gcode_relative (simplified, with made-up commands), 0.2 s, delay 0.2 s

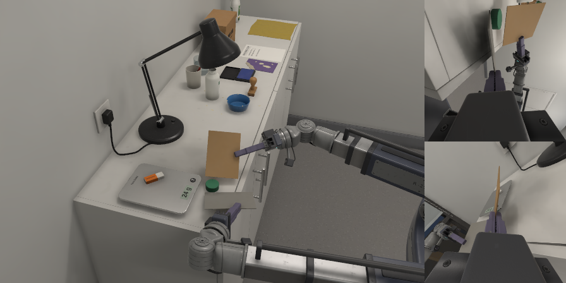R 686 -181 922, 80 57 -15, 29 -60 -74, 1. L 637 12 887, -12 -95 -30, 11 -31 94, 1. Camera 478 756 1725, 24 -75 -62, -95 -30 0

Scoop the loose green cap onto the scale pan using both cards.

T1 G91 G1 X-1.0 Y-1.3 Z-2.3 A-1.7 B-0.7 C0.0 S0.0
T2 G91 G1 X0.0 Y0.0 Z0.0 A0.0 B0.0 C0.0 S0.2
